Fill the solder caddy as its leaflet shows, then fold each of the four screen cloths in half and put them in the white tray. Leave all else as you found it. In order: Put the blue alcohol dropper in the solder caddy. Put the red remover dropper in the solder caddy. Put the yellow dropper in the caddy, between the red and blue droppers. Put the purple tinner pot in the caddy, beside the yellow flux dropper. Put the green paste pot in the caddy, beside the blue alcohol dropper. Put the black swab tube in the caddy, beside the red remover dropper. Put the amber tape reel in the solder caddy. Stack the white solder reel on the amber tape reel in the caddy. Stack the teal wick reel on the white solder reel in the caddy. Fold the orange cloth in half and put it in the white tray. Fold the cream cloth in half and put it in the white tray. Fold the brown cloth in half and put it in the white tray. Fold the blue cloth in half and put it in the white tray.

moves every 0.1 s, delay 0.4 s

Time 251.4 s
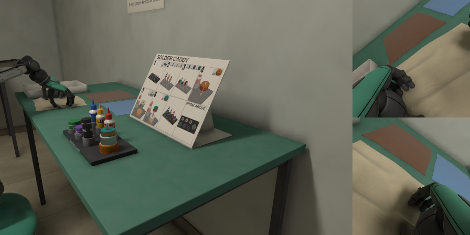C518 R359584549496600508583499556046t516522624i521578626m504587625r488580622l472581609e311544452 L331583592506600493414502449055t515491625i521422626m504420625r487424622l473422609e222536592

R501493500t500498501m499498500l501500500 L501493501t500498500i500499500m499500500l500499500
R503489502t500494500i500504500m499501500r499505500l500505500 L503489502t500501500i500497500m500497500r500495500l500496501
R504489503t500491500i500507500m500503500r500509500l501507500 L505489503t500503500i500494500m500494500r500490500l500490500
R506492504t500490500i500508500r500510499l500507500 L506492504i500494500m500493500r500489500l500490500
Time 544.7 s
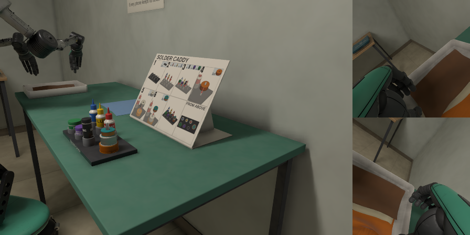C518 R347552636493599507457490590066t515506625i521587625m504587625r487588622l473588609e358512527 L296553620511598514540509409030t515476624i521431625m504431625r487431622l473428609e217516573

R522498471499514501500
R522499472499514500500
R523500472499515500500
R523501472499515501500
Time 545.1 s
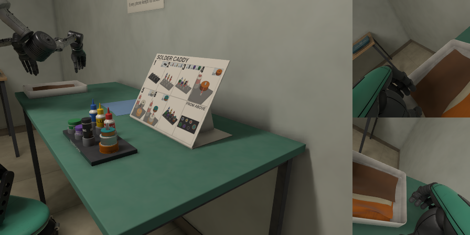C518 R357550623493599508479490597066t515506624i521587625m504587625r487588622l472589609e363513512 L296553620511598514540509409030t515476624i521431625m504431625r487431622l473428609e217516573

R523502472499514501500e496501471
R523503472499514500500
R523504473499515500500
R523504473499515500500
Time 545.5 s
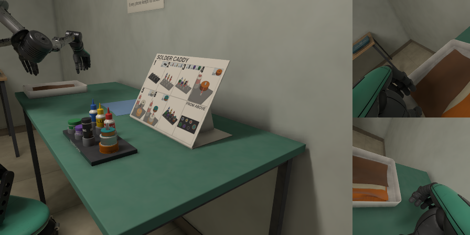C518 R367549611495599509501491600066t515506624i521587625m504587625r487588622l472589609e364512498 L296553620511598514540509409030t515476624i521431625m504431625r487431622l473428609e217516573

R523505473499514500500
R523506473498514500500
R524506473498515500500
R524507473498515500500
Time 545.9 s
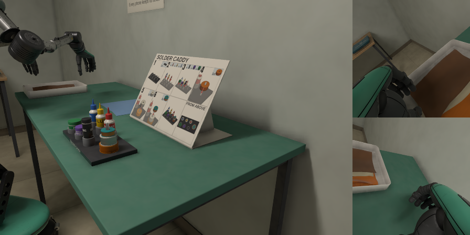C518 R377551599496599510522492597066t515506624i521587625m504587625r487588622l472589609e361513487 L296553620511598514540509409030t515476624i521431625m504431625r487431622l473428609e217516573

R524508473498515500500
R525509473498514500500
R526510473499514500500
R526511472499514500500
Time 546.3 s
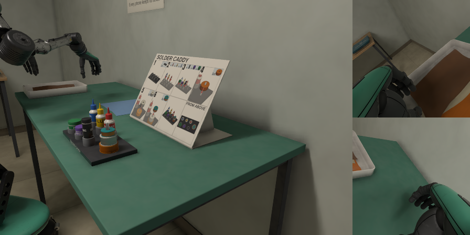C518 R387553587498600508543493590066t515506624i521587625m504587625r487588622l472589609e357514478 L296553620511598514540509409030t515476624i521431625m504431625r487431622l473428609e217516573

R526512472498514500500
R526513473498514500500
R526514474499513500500
R525517475499511500500
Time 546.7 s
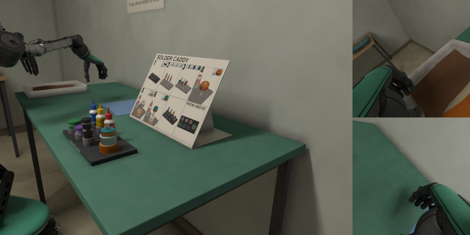C518 R396556576499600507559495581066t515506624i521587625m504587625r487588622l472589609e353514474 L296553620511598514540509409030t515476624i521431625m504431625r487431622l473428609e217516573

R524521476499510500500
R521524479499508500500
R518525483499507500500
R514522487499505499500
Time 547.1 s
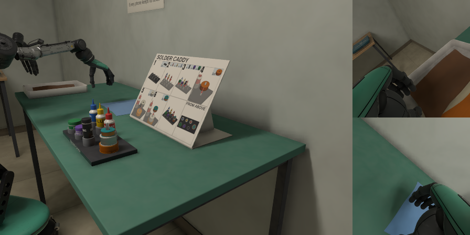C518 R409563563500600506575496566066t515506624i521587625m504587625r487588622l472589609e348516471 L296553620511598514540509409030t515476624i521431625m504431625r487431622l473428609e217516573

R511518490499503499500
R507512493500502500500
R504507496500502500500
hold
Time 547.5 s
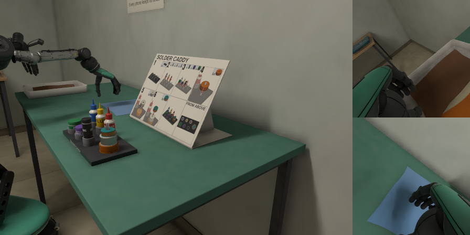C518 R417573554500600504583498556066t515506624i521587625m504587625r487588622l472589609e346517471 L296553620511598514540509409030t515476624i521431625m504431625r487431622l473428609e217516573

hold
R500500500
hold
hold
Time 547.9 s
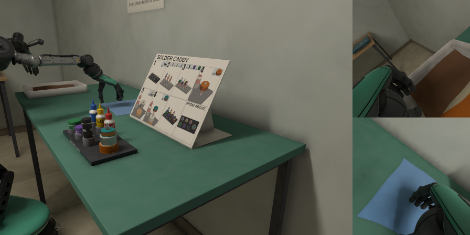C518 R420578551500600504584498554066t515506624i521587625m504587625r487588622l472589609e346517472 L296553620511598514540509409030t515476624i521431625m504431625r487431622l473428609e217516573

R500502500
R501506501500499500500
R501508501
R500509500
R500509500
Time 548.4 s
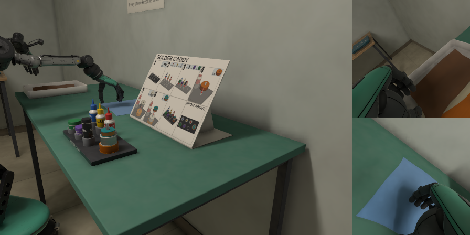C518 R420578551500600504584498554066t515506624i521587625m504587625r487588622l472589609e346517472 L296553620511598514540509409030t515476624i521431625m504431625r487431622l473428609e217516573

R500507500
R500506500
R500504501
R500503501
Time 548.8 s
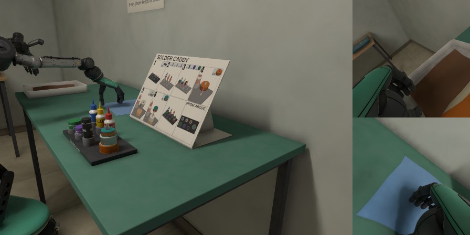C518 R420582552500600504584498555066t515506624i521587625m504587625r487588622l472589609e346518474 L296553620511598514540509409030t515476624i521431625m504431625r487431622l473428609e217516573

R500503500
hold
Rt501502500
hold
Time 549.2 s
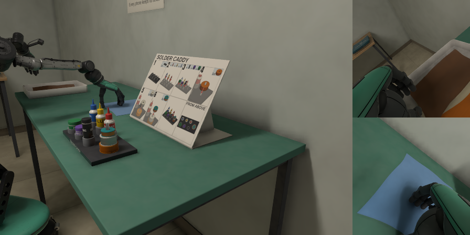C518 R421584552500600504584498555066t515506624i521587625m504587625r487588622l472589609e346518474 L296553620511598514540509409030t515476624i521431625m504431625r487431622l473428609e217516573

hold
R501503500t501503500i500499500m500499500r500498500l500499500
R502503501t501511500i500495500m500497500r500495500l500496500
R503503501t501523499i500489500m500495500r500494500l500496500
R503503501t502527498i500488500m501494500l500498499
R503503502t502535494i500485498m501490499r500495500l499498498
R504503502t503535490i500483496m500487498r500492500l499495498
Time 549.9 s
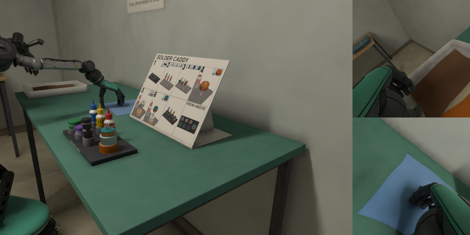C518 R421584552500600504584498555067t515505624i521587625m504587625r487587622l472588610e346518475 L296553619511598514540509409030t515476624i521431625m504431625r487431622l473428609e217516573

R503502502t501519494i500487497m500487498r500489500l499491498
R502502501t500503499i500494499m500490499r500490500l499495500
R501501501t499491504i500502501m500495500r500495500l500497500
R501501500t498483506i500507502m500499501r501500500l500500499
